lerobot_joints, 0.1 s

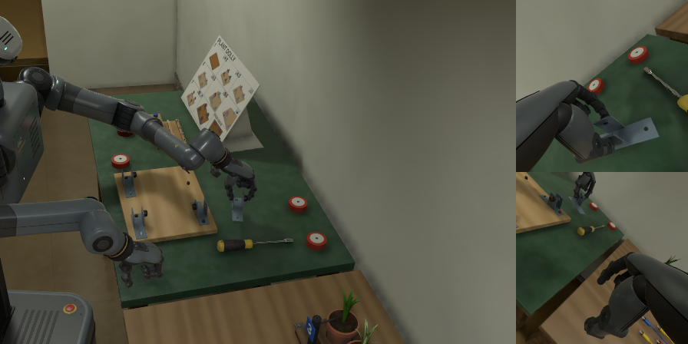R joints 101 118 -106 127 105 -43 -7, 491 -371 943, 1 0 -100, 87 49 0, 37, tips 17 9 123, 27 83 125, 6 44 75, -13 40 66. L joints 65 23 -54 73 28 -84 71, 727 42 888, 3 0 -100, -96 -29 -3, 20, tips 14 -21 123, 26 -71 125, 6 -44 67, -13 -40 59. Torso joints 556. Base. Camera 644 -1416 2022, 7 81 -58, 100 -2 9
{"right_j1.pos": 101.2, "right_j2.pos": 118.3, "right_j3.pos": -105.9, "right_j4.pos": 127.3, "right_j5.pos": 104.7, "right_j6.pos": -42.8, "right_j7.pos": -6.7, "right_grip.pos": 39, "right_thumb_x.pos": 17.1, "right_thumb_y.pos": 9.4, "right_thumb_z.pos": 123.4, "right_index_x.pos": 26.8, "right_index_y.pos": 83.0, "right_index_z.pos": 125.1, "right_middle_x.pos": 5.6, "right_middle_y.pos": 43.7, "right_middle_z.pos": 74.7, "right_ring_x.pos": -13.1, "right_ring_y.pos": 40.1, "right_ring_z.pos": 66.3, "left_j1.pos": 65.5, "left_j2.pos": 23.0, "left_j3.pos": -53.6, "left_j4.pos": 72.6, "left_j5.pos": 28.4, "left_j6.pos": -84.1, "left_j7.pos": 70.8, "left_grip.pos": 21, "left_thumb_x.pos": 14.4, "left_thumb_y.pos": -20.9, "left_thumb_z.pos": 122.9, "left_index_x.pos": 25.7, "left_index_y.pos": -70.9, "left_index_z.pos": 124.7, "left_middle_x.pos": 5.6, "left_middle_y.pos": -43.9, "left_middle_z.pos": 66.9, "left_ring_x.pos": -13.3, "left_ring_y.pos": -40.4, "left_ring_z.pos": 59.2, "t1.pos": 556.0, "forward.pos": 0.0, "left.pos": 0.0, "turn_left.pos": 0.0}

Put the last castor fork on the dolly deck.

{"right_j1.pos": 101.2, "right_j2.pos": 118.3, "right_j3.pos": -105.9, "right_j4.pos": 127.4, "right_j5.pos": 104.7, "right_j6.pos": -42.8, "right_j7.pos": -6.7, "right_grip.pos": 39, "right_thumb_x.pos": 17.0, "right_thumb_y.pos": 9.6, "right_thumb_z.pos": 123.4, "right_index_x.pos": 26.5, "right_index_y.pos": 82.8, "right_index_z.pos": 125.0, "right_middle_x.pos": 5.6, "right_middle_y.pos": 43.7, "right_middle_z.pos": 74.8, "right_ring_x.pos": -13.3, "right_ring_y.pos": 40.5, "right_ring_z.pos": 66.0, "left_j1.pos": 66.1, "left_j2.pos": 23.0, "left_j3.pos": -53.1, "left_j4.pos": 72.7, "left_j5.pos": 28.8, "left_j6.pos": -84.9, "left_j7.pos": 70.3, "left_grip.pos": 5, "left_thumb_x.pos": 23.4, "left_thumb_y.pos": -62.9, "left_thumb_z.pos": 105.9, "left_index_x.pos": 21.7, "left_index_y.pos": -27.9, "left_index_z.pos": 102.7, "left_middle_x.pos": 5.6, "left_middle_y.pos": -43.9, "left_middle_z.pos": 64.0, "left_ring_x.pos": -13.3, "left_ring_y.pos": -41.5, "left_ring_z.pos": 56.9, "t1.pos": 556.0, "forward.pos": 0.0, "left.pos": 0.0, "turn_left.pos": 0.0}
